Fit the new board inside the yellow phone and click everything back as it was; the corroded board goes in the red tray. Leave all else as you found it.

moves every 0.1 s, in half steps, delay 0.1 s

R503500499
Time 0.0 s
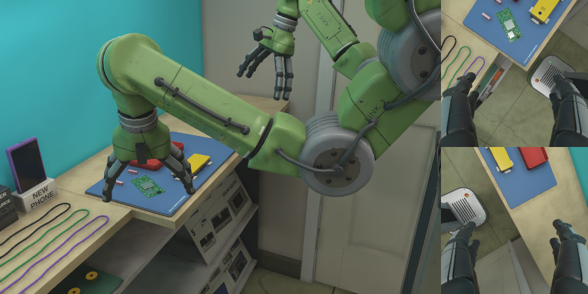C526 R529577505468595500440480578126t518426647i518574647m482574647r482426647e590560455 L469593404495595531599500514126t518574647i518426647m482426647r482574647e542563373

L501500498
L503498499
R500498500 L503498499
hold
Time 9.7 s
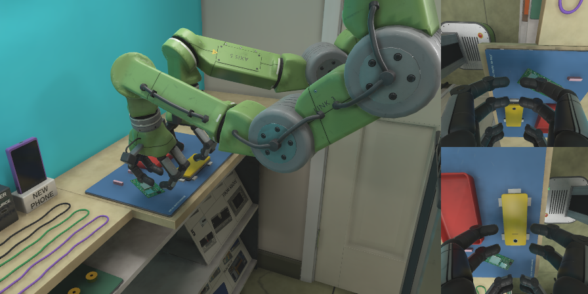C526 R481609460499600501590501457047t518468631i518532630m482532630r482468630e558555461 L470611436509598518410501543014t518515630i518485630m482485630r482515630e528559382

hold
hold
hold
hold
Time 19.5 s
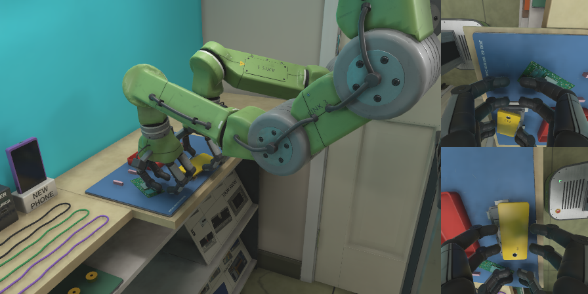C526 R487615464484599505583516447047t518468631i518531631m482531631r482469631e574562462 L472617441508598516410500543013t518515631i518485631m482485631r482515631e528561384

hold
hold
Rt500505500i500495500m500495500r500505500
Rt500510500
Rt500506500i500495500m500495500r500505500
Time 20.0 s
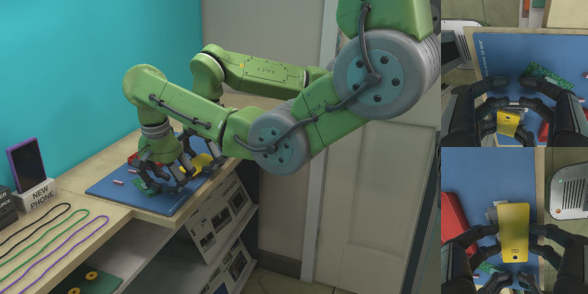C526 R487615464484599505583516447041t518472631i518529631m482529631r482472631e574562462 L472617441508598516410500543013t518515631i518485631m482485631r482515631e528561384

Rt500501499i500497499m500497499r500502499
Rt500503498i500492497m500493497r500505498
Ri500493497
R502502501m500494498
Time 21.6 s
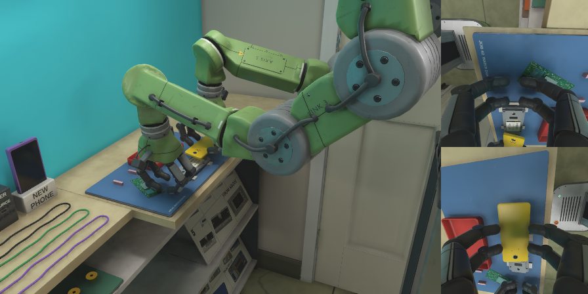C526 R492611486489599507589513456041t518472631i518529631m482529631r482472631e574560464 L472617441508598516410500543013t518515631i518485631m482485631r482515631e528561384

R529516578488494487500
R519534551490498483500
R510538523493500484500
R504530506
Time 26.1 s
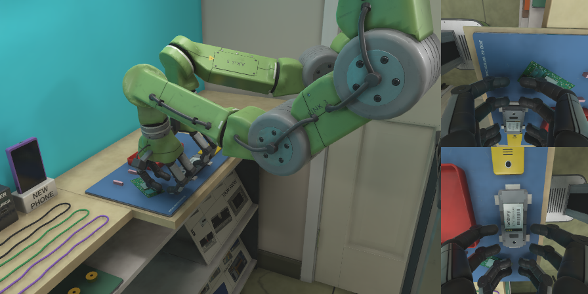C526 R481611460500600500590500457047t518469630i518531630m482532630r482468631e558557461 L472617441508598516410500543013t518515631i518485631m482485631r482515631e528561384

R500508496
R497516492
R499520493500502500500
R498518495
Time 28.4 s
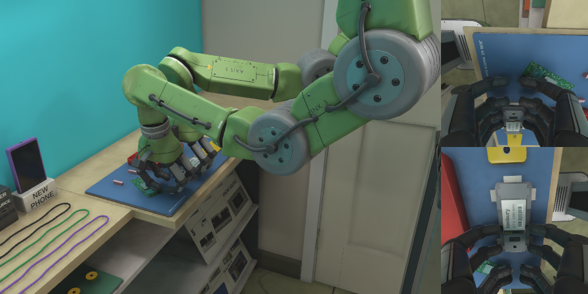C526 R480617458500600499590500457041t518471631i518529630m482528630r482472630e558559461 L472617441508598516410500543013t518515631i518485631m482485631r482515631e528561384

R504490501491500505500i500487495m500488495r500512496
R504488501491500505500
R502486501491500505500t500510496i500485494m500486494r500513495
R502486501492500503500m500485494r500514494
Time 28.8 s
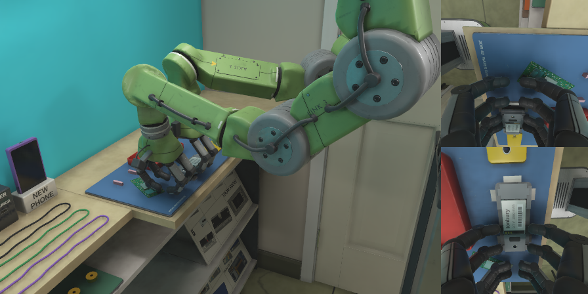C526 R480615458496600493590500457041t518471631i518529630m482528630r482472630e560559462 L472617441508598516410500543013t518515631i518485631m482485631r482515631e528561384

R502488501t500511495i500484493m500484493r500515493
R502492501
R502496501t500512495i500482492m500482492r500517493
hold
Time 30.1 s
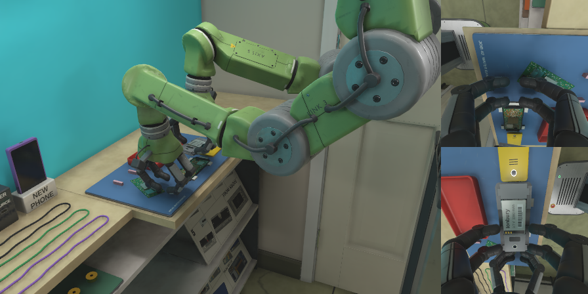C526 R484604468478597493589517457041t518472631i518529630m482529630r482472630e575561463 L472617440508598517410500543013t518515631i518485631m482485631r482515631e528561384

R546496596514502514500e553504496
R543498597516502504500e529500497
R539500595515504495500e509496499
R539502595513504490500e493490506 L501500498e500500500
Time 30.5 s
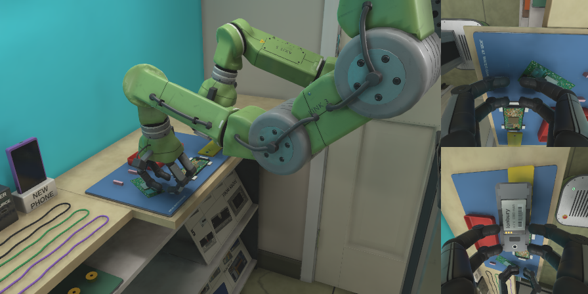C526 R493603489469595502586529458041t519472631i518529630m482529630r482472630e583561462 L472617441508598516410500543013t518515631i518485631m482485631r482515631e528561384

R541502596509502484500e491494505 Le500504500
R540504594503502477500
R536506592497502469500
R530520577494502467500
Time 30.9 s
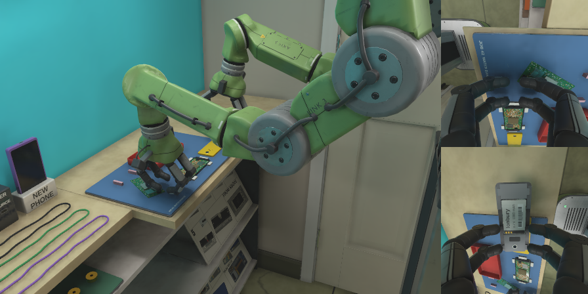C526 R502604509482598506589519458041t519472631i518529630m482529630r482472630e576558467 L472617440508598516410500543013t518515631i518485631m482485631r482515631e528561384

R520546553493500474500
R510560528494500483500
R505558509496500490500
R503544499498500495500
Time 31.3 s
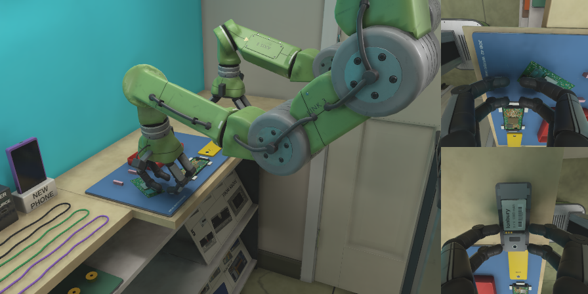C526 R506614519498600501590502457041t519472631i518529630m482529630r482472630e569558474 L472617441508598516410500543013t518515631i518485631m482485631r482515631e528561384

R501530496
R501516498t500508497i500488496m500489496r500511496
Rt500499500i500499500m500499500r500501500
Ri500501500m500501500r500499500
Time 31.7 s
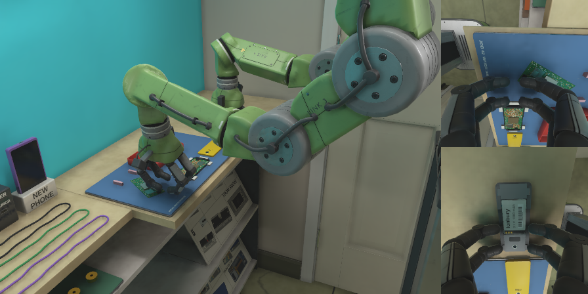C526 R506620519500600500590500457041t519471631i518528630m482528630r482472631e568559474 L472617441508598516410500543013t518515631i518485631m482485631r482515631e528561384

Rt500498500i500502500m500502500r500498500
Rt500497500i500503500m500503500r500497500
Rt500497500i500504501m500504501r500496500
Rt500497502i500503502m500503502r500496502
hold
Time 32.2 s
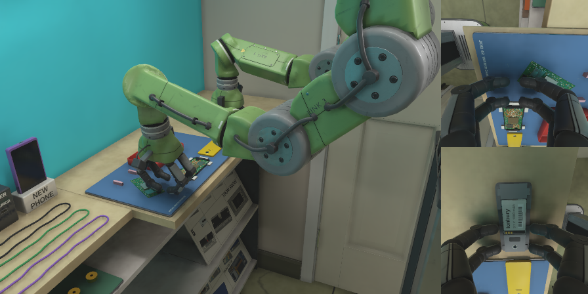C526 R506620519500600500590500457048t519468631i518532631m482532631r482469631e568559474 L472617441508598516410500543013t518515631i518485631m482485631r482515631e528561384

Rt500499501
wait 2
R503488499 L502498501497500501500t500506500i500494500m500495500r500505500
R503472499501500503500 L504498501492500503500
R501448496504500506500 L505498504490500504500
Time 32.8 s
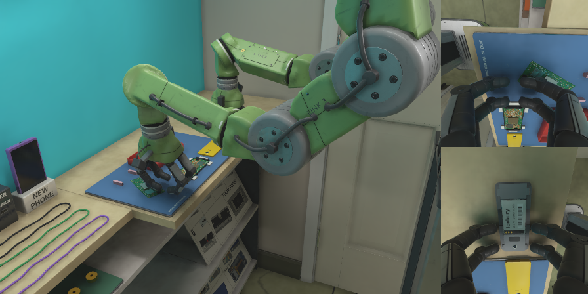C526 R506619519500600500590500457051t519467632i518533632m482533632r482466632e569559473 L472617441507599515410500543019t518518631i518482631m482483631r482517631e528561384

R499430491505500509500 L505498504490500504500m500498500
R490434470507500516500 L504498501494500504500
R482452448508500523500t500503498i500497498m500497498r500503498
R474472425506500528500t500503499i500497499m500497499r500503499
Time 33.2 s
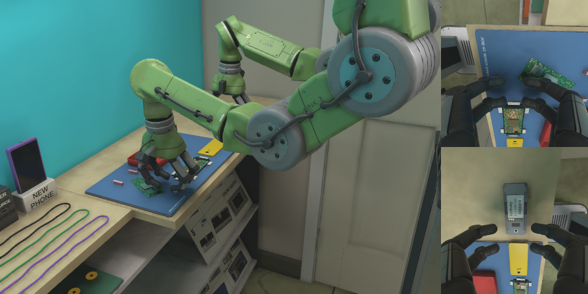C526 R504606515490599505590511457050t519467632i518533632m482533632r482467632e575558468 L472617441504600509410500543025t518521631i518479631m482480631r482520631e528560385

R467488409503498531500t500507498i500490497m500490497r500510497
R462496401496498526500t500499500i500500499m500500499r500500499
R459500397490496520500t500506498i500491497m500491497r500510497
R457500397486496509500t500499500i500502501m500502501r500498501
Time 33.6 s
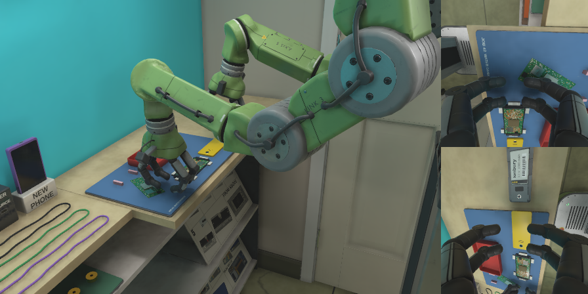C526 R496603496471596505586529458041t519471631i518528630m482528630r482472630e584561462 L472616441504599509410500543025t518521631i518479631m482480631r482520631e528560385

R457502397481496499500i500502501r500498501
R457502399481498488500
R457506403482498480500
R461514413484498474500
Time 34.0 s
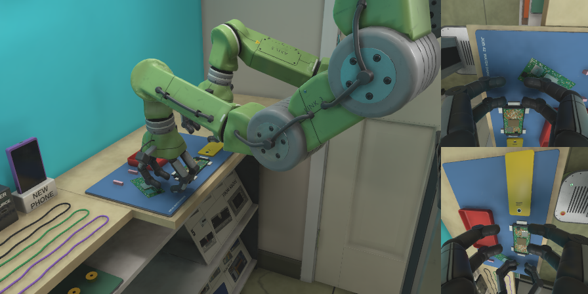C526 R487604474474596494588521457041t519471630i518528630m482528631r482472631e575561464 L472617441504600509410500543025t518521631i518479631m482480631r482520631e528560385

R468526429488498471500
R482534458492498477500
R495534485497500486500
R503522499
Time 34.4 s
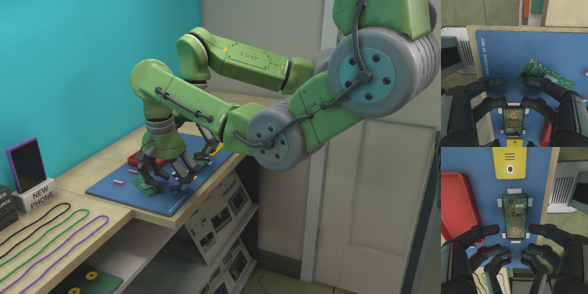C526 R482610462492599487590501457042t519471630i518529631m482529631r482471631e563559464 L472617441504599509410500543025t518521631i518479631m482480631r482520631e528561385

R504506501498500499500
R502498501
hold
hold
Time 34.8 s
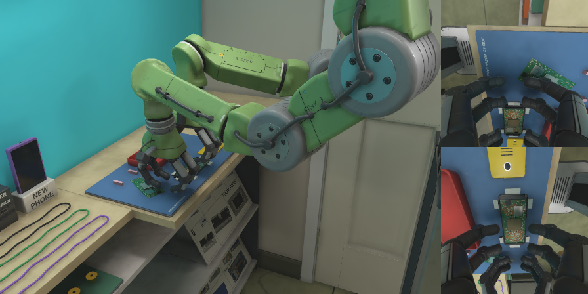C526 R482612462494599486590500457042t519471630i518529631m482529631r482471631e562560464 L472617441504599509410500543025t518521631i518479631m482480631r482520631e528560385

hold
hold
R499508491499500502500 L507502509495500502500
R499518487497500501500 L510506519492500503500
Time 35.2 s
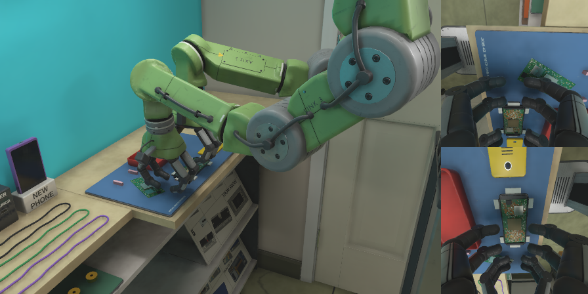C526 R482613461493599486590500457042t519471630i518529631m482529631r482471631e563560464 L472617442504600508410500543025t518521631i518479631m482480631r482520631e528560386

R499522491497500501500 L510508519492500503500
R501518496 L509508516492500503500
R503514499 L507506514
R503508499 L508504512
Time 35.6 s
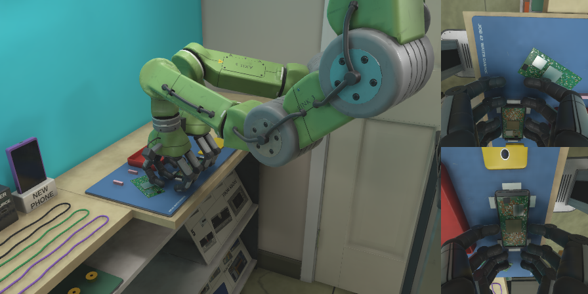C526 R482617460493599485590500457042t519471630i518529631m482529631r482471631e563561464 L474619446502600502410500543025t518521631i518479631m482480631r482520631e527560389

R503504499 L507502509
R503504499 L507502509
L507502509r500501500
R502502501
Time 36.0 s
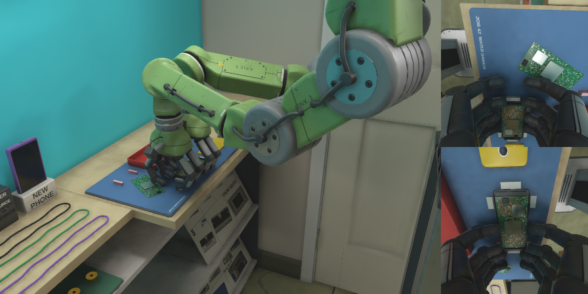C526 R481618460493599485590500457042t519471630i518529631m482529631r482471631e563561463 L474619447502600503410500543025t518521631i518479631m482480630r482520631e527560389

R504502501 Lm500499501
R506500502
R508500501t500500501 Lm500499502
hold
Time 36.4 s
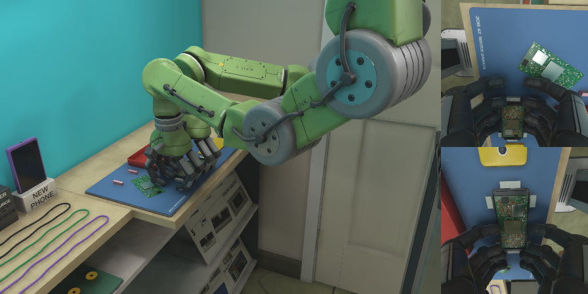C526 R482618460493599485590500457042t519470631i518529631m482529631r482471631e563561463 L474619447502600503410500543025t518521631i518479631m482480630r482520630e527560389

R506500500
R506500500t500502500
R506502500
Lm500498503
Rt500503499
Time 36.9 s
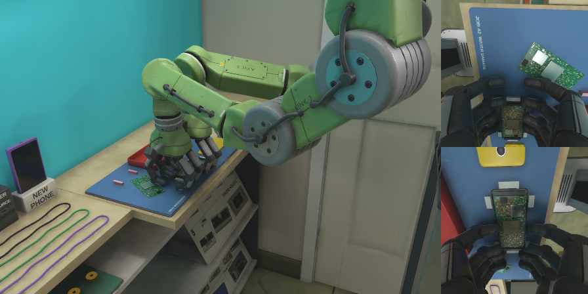C526 R482618459493599485590500457043t519469631i518529631m482529631r482471631e564562463 L474619447502600503410500543025t518521631i518479631m482480630r482520630e527560389

Rt500504499
hold
R506500500
Rt500504499
Rt500505499
R506500502 Lm500497503
hold
Rt500506498 Lr500501501
R506498500
Lm500497504
Rt500506498
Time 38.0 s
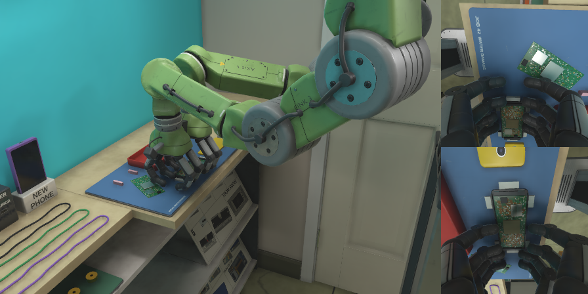C526 R482617460493599485590500457043t518470631i518529631m482529631r482471631e564561463 L474619447502600503410500543025t518521631i518479631m482480630r482520631e527560389

Rt500507498
Rt500507497
hold
R506498500
Rt500508497
Lr500502500
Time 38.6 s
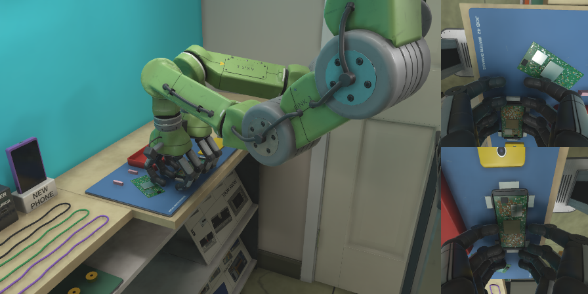C526 R482617460493599485590500457042t518470631i518529631m482529631r482471631e564561463 L474619447502600503410501543025t518521631i518479631m482480631r482520631e527560389

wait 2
R506498500
Rt500507497
Lm500496503
hold
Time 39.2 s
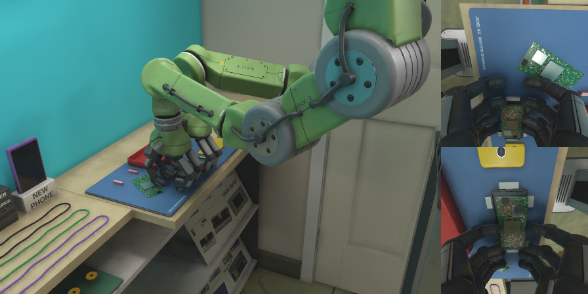C526 R482617460493599485590500457042t518470631i518529631m482529631r482471631e564561463 L474619447502600503410501543025t518521631i518479631m482480631r482520631e527560389

Rt500508496
R506498500
R504496500
R504496501 L506502502
R501498503 L501500496
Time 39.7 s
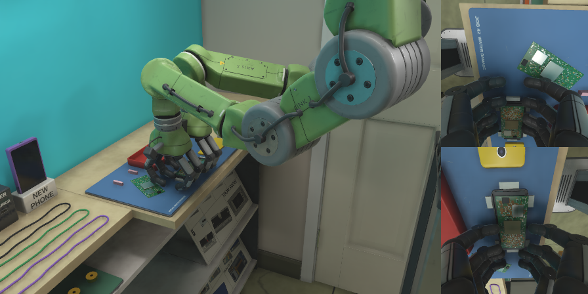C526 R482617460493599485590500457041t518471631i518529631m482529631r482471631e564561463 L474619447502600503410501543025t518521631i518479631m482480631r482520630e527560389

R499498504 L500496489502500501500
R497492503t500498501 L497492481505500498500r500500501
R497488501t500494503 L488486470510500496500m500501499r500499500
R498484499t500498503i500497500m500497500r500503500 L483482463512500496500m500503498
